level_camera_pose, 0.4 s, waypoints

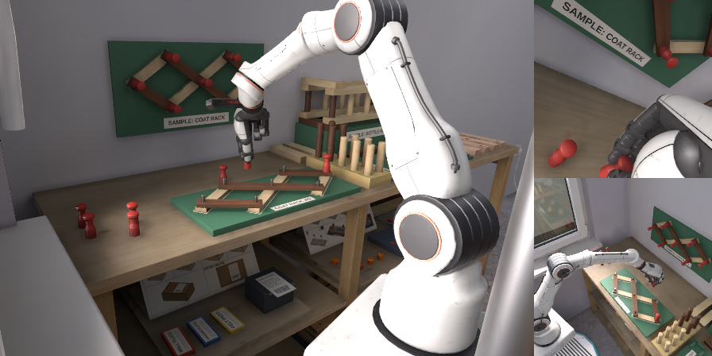R -50 357 1207, 10 99 10, -13 -9 99, 4, tips 22 51 176, 33 76 178, 9 77 178, -14 57 87, -30 57 78. Base. Camera 444, 1 34 94, 100 -3 0
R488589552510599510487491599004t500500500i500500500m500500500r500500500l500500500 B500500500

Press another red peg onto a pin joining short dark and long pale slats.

R505582552510599510487491599000t501518494i498493498m499489495r500501495l499502495
